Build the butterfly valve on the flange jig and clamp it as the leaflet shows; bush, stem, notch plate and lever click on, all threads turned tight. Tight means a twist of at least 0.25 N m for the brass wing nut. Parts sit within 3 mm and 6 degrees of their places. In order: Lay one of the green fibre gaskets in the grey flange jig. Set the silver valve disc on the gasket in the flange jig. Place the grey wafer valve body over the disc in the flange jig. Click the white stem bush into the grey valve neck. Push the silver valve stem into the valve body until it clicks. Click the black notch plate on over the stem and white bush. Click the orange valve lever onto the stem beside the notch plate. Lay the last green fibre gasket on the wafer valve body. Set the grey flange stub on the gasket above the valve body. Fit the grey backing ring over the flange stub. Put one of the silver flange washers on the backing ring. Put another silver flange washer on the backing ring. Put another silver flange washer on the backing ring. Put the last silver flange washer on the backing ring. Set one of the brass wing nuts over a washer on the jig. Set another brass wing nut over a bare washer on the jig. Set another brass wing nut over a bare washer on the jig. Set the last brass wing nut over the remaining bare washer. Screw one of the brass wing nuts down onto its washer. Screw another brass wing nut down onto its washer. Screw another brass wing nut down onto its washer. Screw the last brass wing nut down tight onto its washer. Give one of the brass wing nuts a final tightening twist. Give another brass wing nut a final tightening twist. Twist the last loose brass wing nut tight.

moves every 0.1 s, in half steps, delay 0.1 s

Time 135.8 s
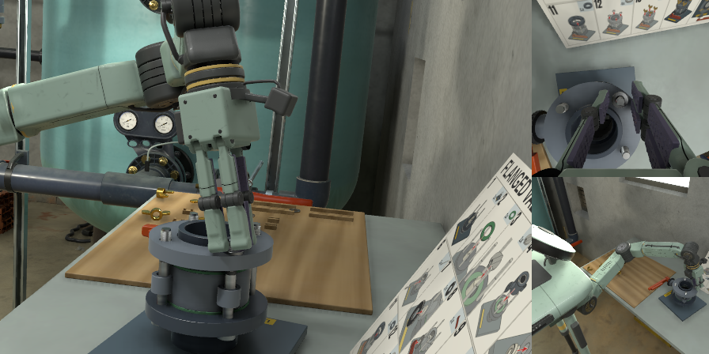C512 R499551433523595478461488409030e467519532

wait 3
R500480502
R502464508499496502500
R503468528499490504500e494482518
R507482552498482507500e496488542
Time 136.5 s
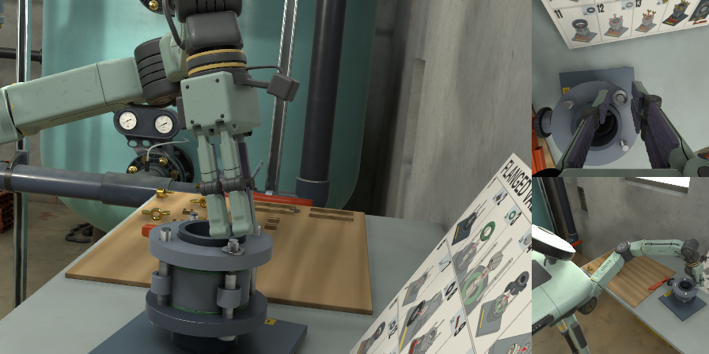C512 R499547435522595477463487408030e466518532

R513494585496472509500e497498571
R518498611497464511500e494504590
R519498625497460513500e487504596
R518500628498460515500e481506596
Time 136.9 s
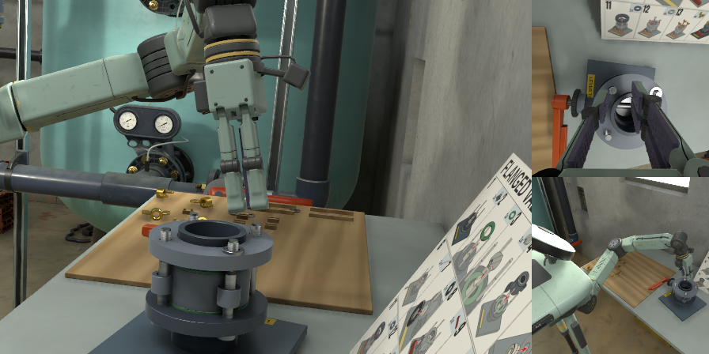C512 R502545454520596480485483403030e465517546

R519500631498458515500e474504595
R519500633497456513500e472506592
R519500631497456513500e468508586
R518504629499458513500e464508579
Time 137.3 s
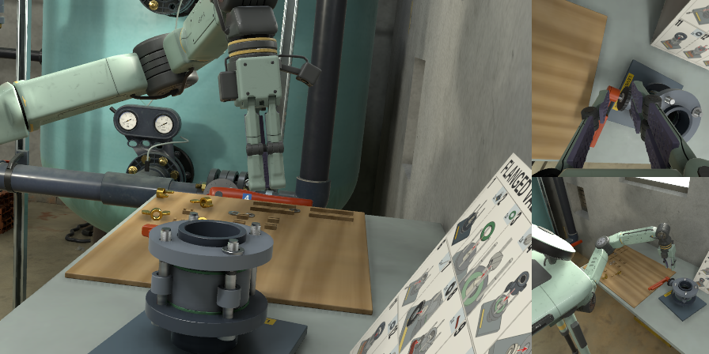C512 R506545485516597483521480404030e458519571

R520510629499458513500e463508573
R520512629501456512500e460510570
R518516629501456512500e460510564
R517518626501458510500e459510558
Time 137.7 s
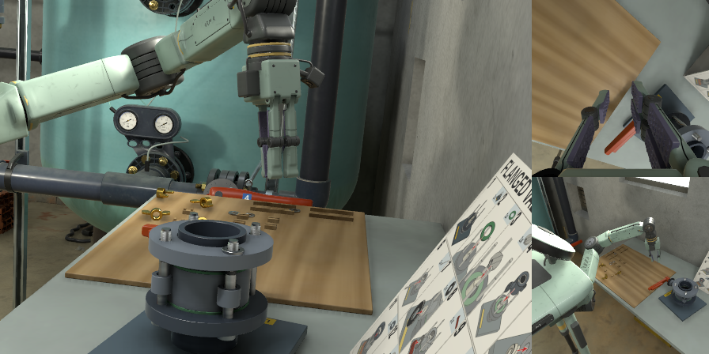C512 R510547509513598486548482414030e452520583

R518522628501458510500e458510554
R519526625501458510500e462512547
R519530625502458510500e463512542
R518532621502460508500e466512537
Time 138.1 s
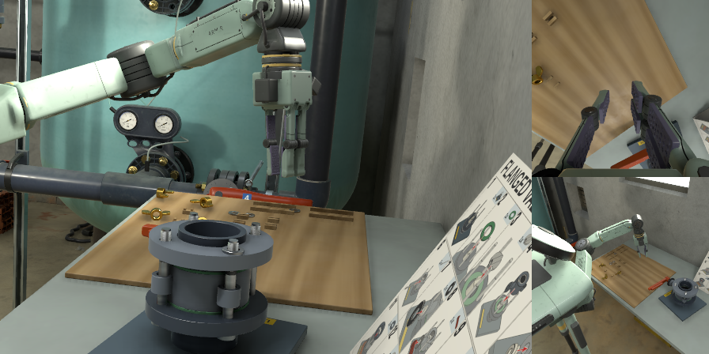C512 R514552537509599490574486434030e443523595

R516534622502460508500e471514532
R517538626502458508500e472516530
R518542621504458507500e477514522
R519544623504458507500e478516520
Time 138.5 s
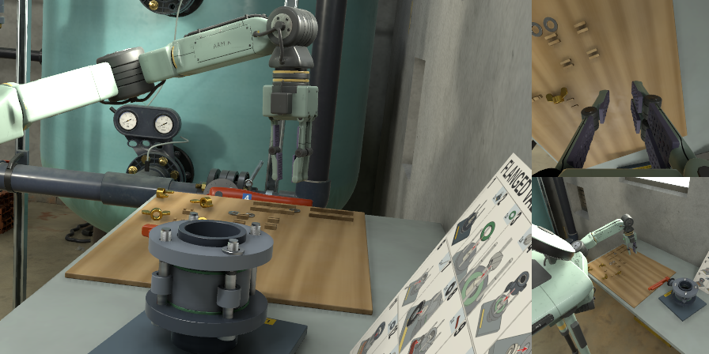C512 R518560563506600493591492459030e436526602

R518544619503460505500e485516516
R518544621505460505500e492514510
R518544619505460505500e499514504
R517542615505460505500e506514499
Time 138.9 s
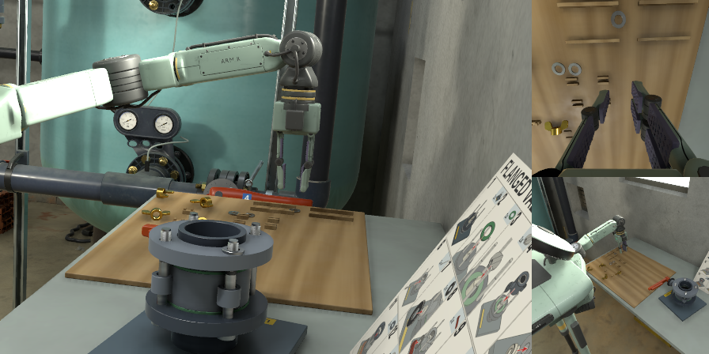C512 R521569589502600497599497488030e433530606

R515538601505464503500e509510496
R514534581505472503500
R511530551504482501500
R506526525502492500500
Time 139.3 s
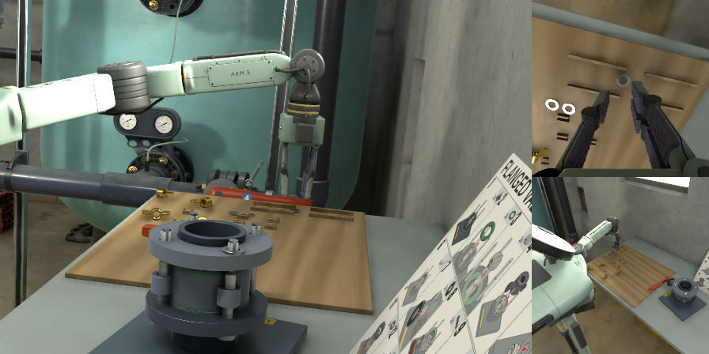C512 R524577610500600499599501513030e435532605

R504516509
hold
hold
hold
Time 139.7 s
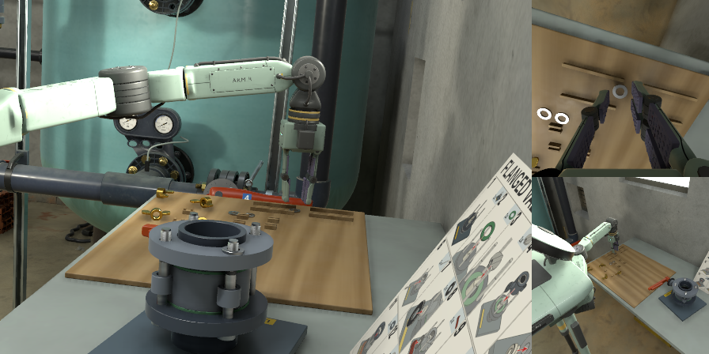C512 R525580612500600500599500515030e436534604

hold
R500512498500500500505
R500524498
R500528498
R500522500
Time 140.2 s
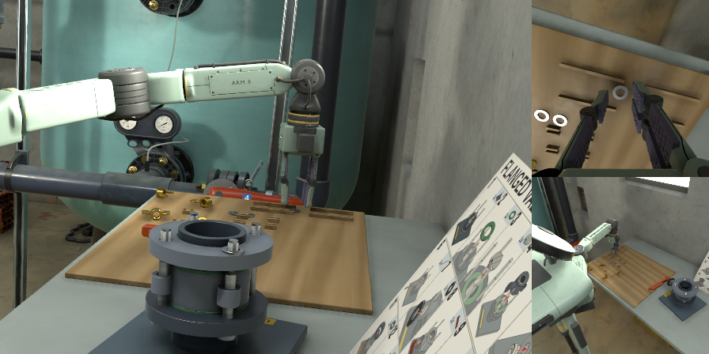C512 R525583611500600500599500515035e436536605

hold
hold
R500502500
R500502500500500500484
hold
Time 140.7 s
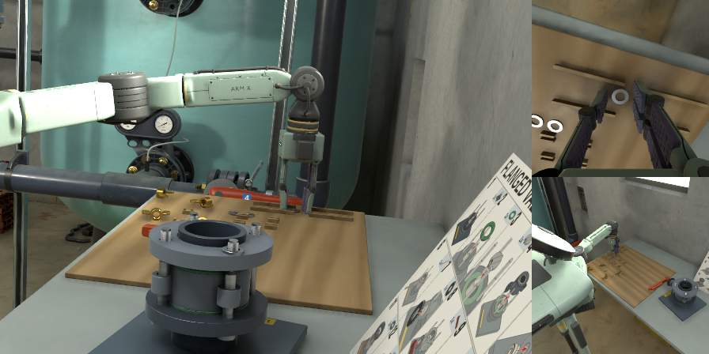C512 R525585611500600500599500515035e435537605

hold
hold
hold
hold
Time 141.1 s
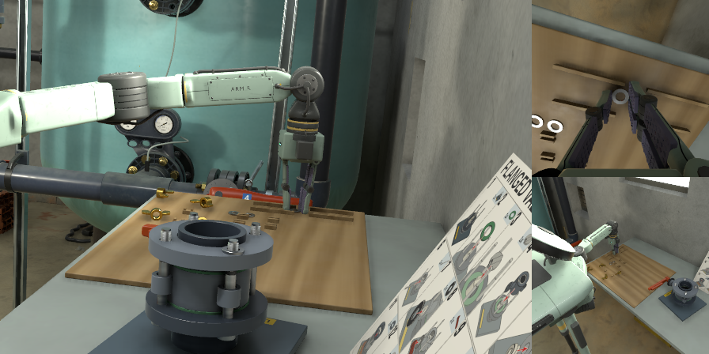C512 R525585611500600500599500515022e435537605

R500502500500500500496
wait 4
R498484492
R497470480500502500500
R494466452500508500500e496480501
R490470420500512500500e494480501
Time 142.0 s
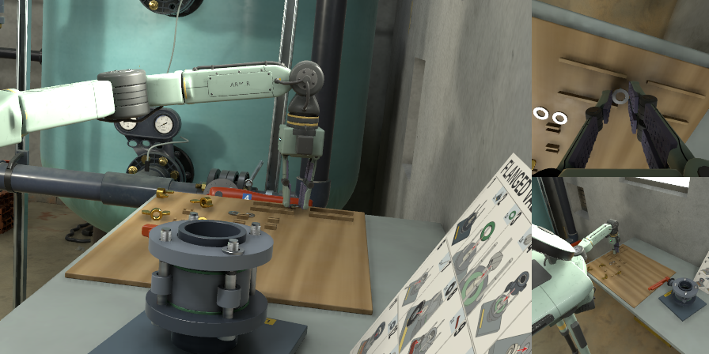C512 R524582609500600500599500514022e435536605

R487472392500516500500e496480499
R484472378500516500500e503486495
R484470370498518500500e512486489
R483470368499520502500e522484480
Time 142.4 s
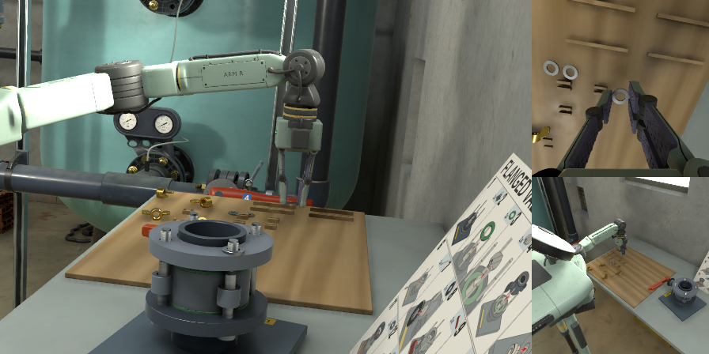C512 R521575585501600501600499502022e434532605

R484470370499518502500e527484475
R483470366498518500500e531484469
R483470368498518500500e534484465
R484470370498520500500e541482457
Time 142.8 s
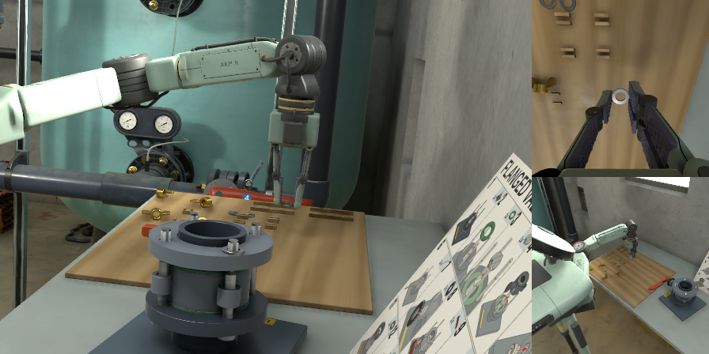C512 R517569558500600501599500489022e439529601

R484470370498520500500e543480450
R482472372500518500500e544484446
R484470370500518500500e546480437
R484470370498518500500e544478431
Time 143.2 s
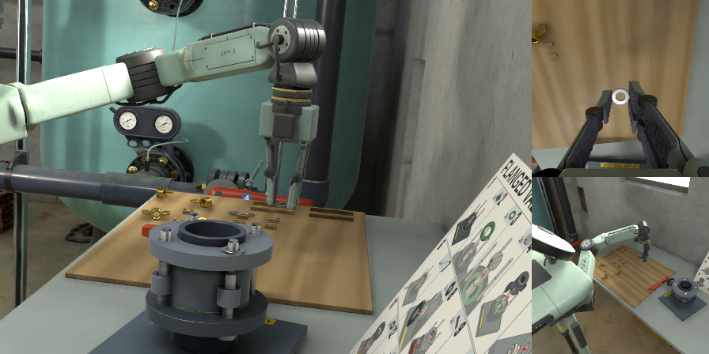C512 R513562526500600501596500473022e450523587

R484472372498518500500e543480425
R485472374500518500500e540482420
R484470370500518500500e538480412
R481470369498518500500e534480407
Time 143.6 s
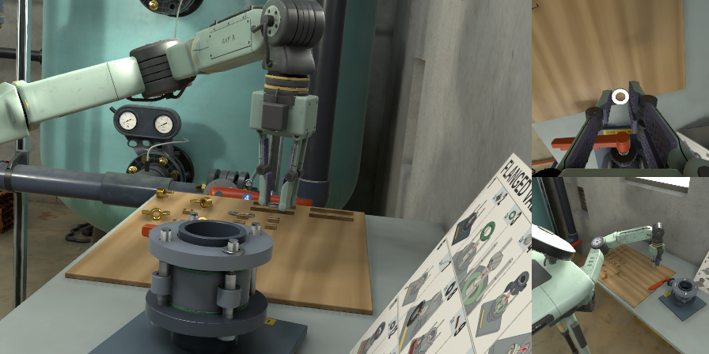C512 R510556502500600500592500462022e457520574

R483472374498518499500e529482404
R485472374500518498500e524484397
R484472370500520500500e517484388
R484472378500518500500e509486390
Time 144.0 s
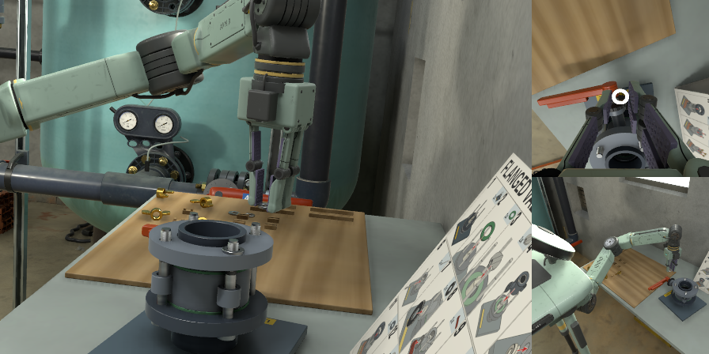C512 R506549471499600501585501448022e464515546

R486476396498514499500e503490404
R490484418498512499500e497492424
R496498450
R498510474500504498500
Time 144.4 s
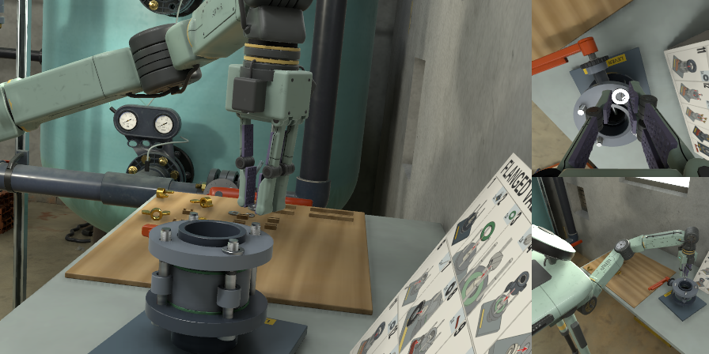C512 R504546453500600500580500441022e464513529

R500512492
R500506498
hold
R500500500
hold
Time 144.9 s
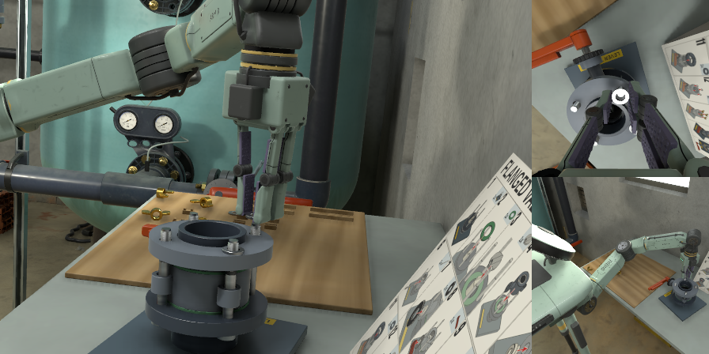C512 R504548452500600500580500440022e465514529

hold
R500510500
R500520498
R502524500
R500522500
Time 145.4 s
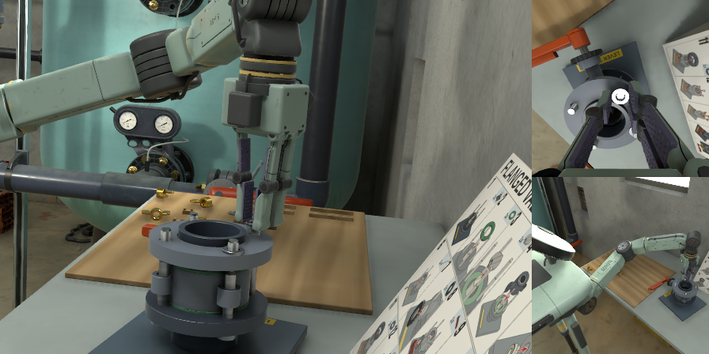C512 R504550452500600500580500440023e465515529

R500514500
R500504500
hold
hold
R500500500500500500510
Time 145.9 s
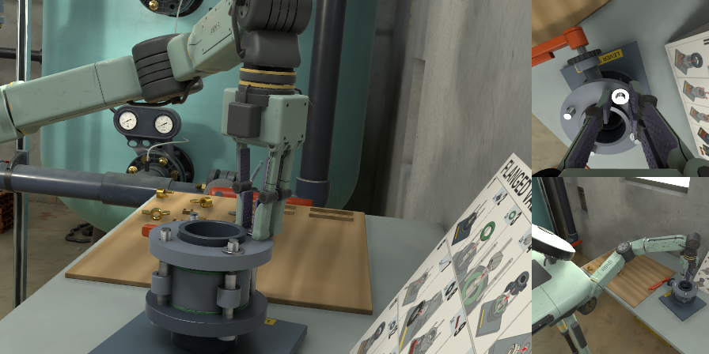C512 R504553452500600500580500440022e466517530

R500500500500500500508
hold
hold
hold
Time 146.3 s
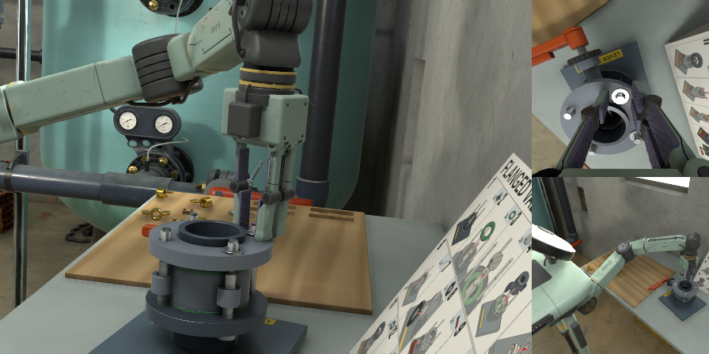C512 R504553452500600500580500440030e466517530

hold
R500482502500498500500
R500464508500496500505
R498466532500488500500e494478524
R495482561500476500500e494482559
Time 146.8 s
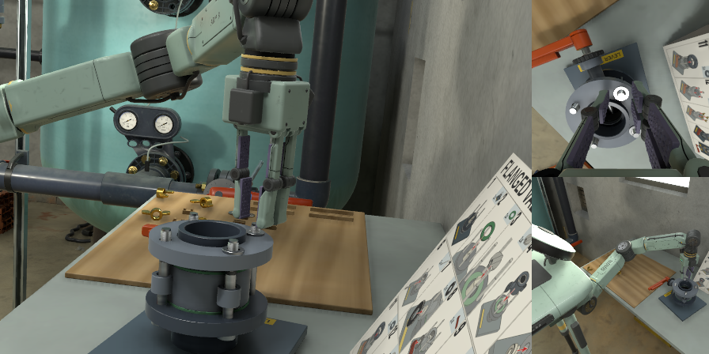C512 R503548453500600500581500442032e465515529

R492494593500460500500e492490593
R491496618500450500500e484492615
R490496632500446502500e474492624
R490498639500444502500e465494622
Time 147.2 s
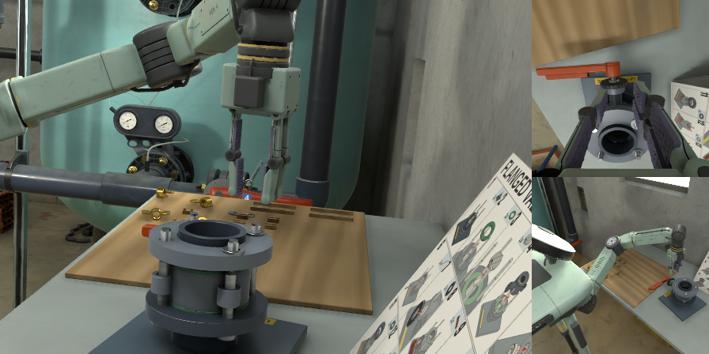C512 R502546474501600500595499469035e463512548

R489502637500442502500e455496617
R488504633500442502500e447496610
R489508637500442502500e441500608
R489514635500444502500e438504598
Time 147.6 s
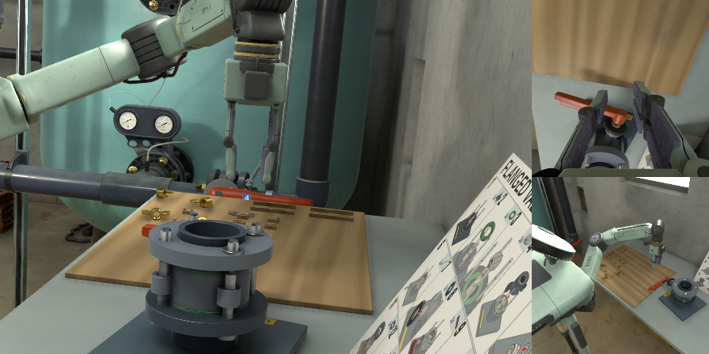C512 R499547507501600500599499516035e450511579

R491522636500444502500e433508593
R490528632500446502500e430510584
R491534634500444502500e427514578
R490538632500444502500e427518570
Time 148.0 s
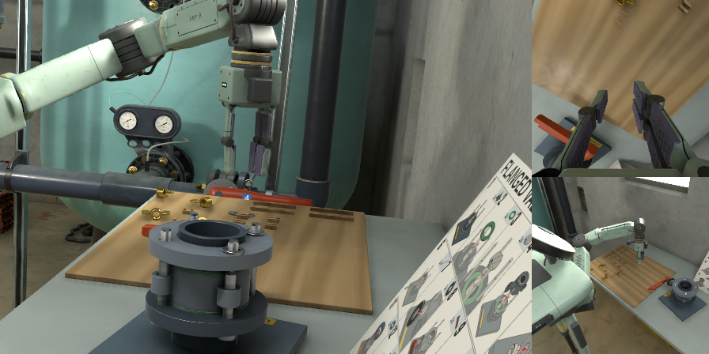C512 R497552532500600499587500550035e439513594

R491542626500446500500e429520561
R491548626500448500500e429520555
R490550624502448501500e434522548
R490552624502448501500e438522540
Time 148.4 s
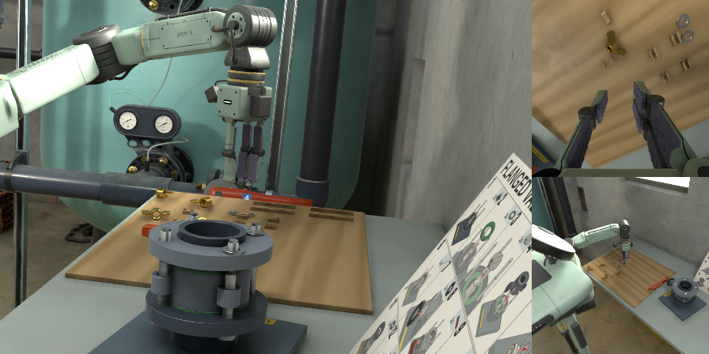C512 R495561559500600499561500580035e423517608

R490554622500450500500e439526536
R490554624500450500500e442524531
R492548607502454500500
R492542593502460500500
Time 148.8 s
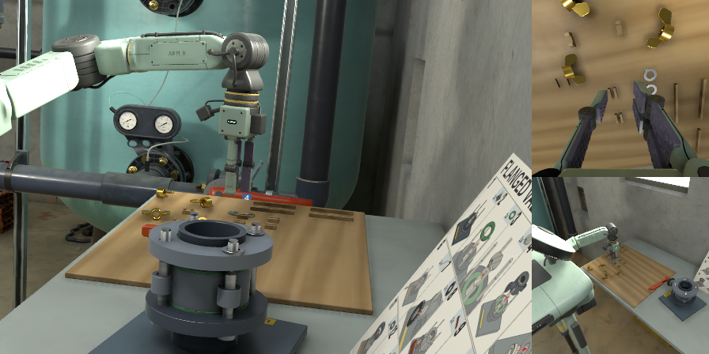C512 R493573585500600499527501596035e410523616

R496536559502474500500
R497530530500488500500
R501518510
hold
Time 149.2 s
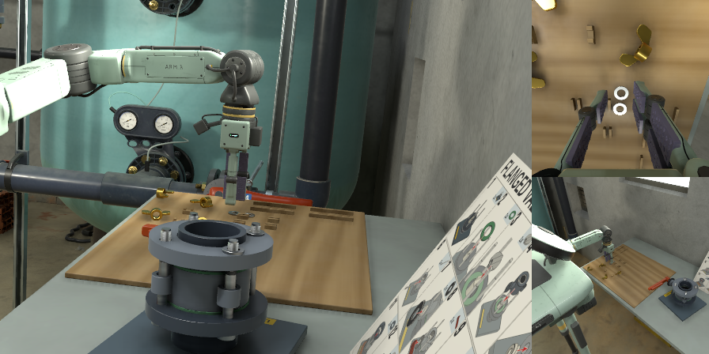C512 R492580596500600499511501599035e405527619

hold
hold
hold
R498512499
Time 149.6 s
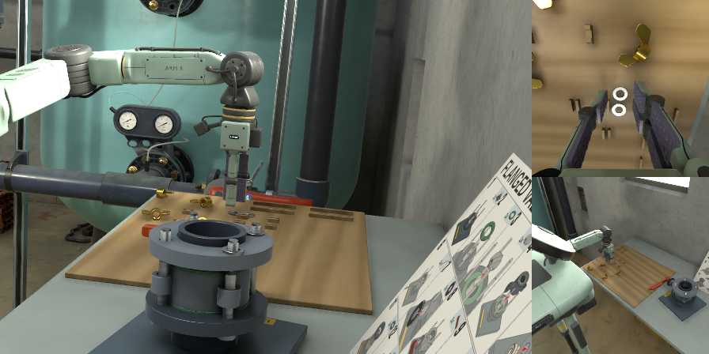C512 R493580596500600499511501599035e405528619

R498524499e498502500
R500528500e498502500
R500520500e500508502
R500512500
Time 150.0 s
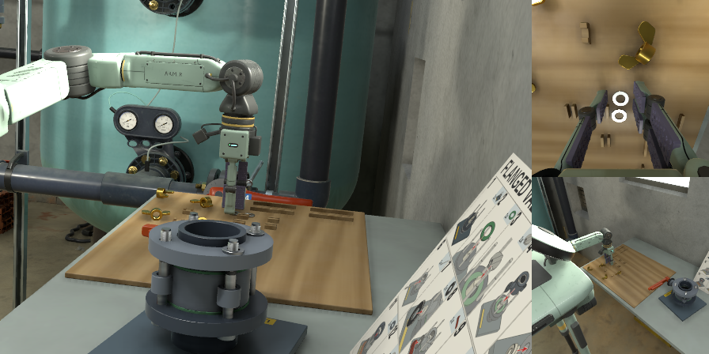C512 R492585596500600500511500599035e405528619

hold
hold
R500502500500500500484
hold
hold
